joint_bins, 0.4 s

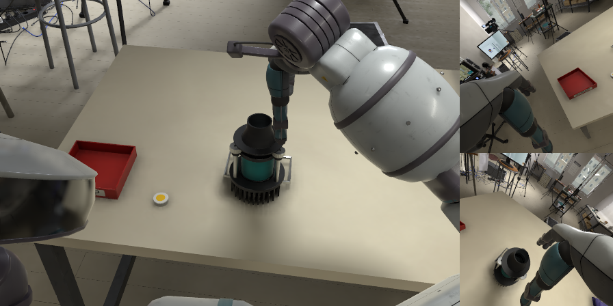R joints 100 57 -38 125 -118 102 -130, 676 -263 220, 0 0 -100, 100 0 0, 119, tips 21 -14 152, 30 130 154, 6 130 155. L joints 85 64 -17 139 70 -106 52, 561 300 222, 0 0 -100, -100 0 0, 119, tips 22 14 152, 30 -130 154, 6 -130 154. Torso joints 291. Base. Camera -42 -222 746, 75 5 -66, 7 -100 0

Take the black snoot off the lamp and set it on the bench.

128 128 128 128 128 128 128 255 128 128 128 128 128 128 128 128 128 128 128 128 128 128 128 128 255 128 128 128 128 128 128 128 128 128 128 126 138 128
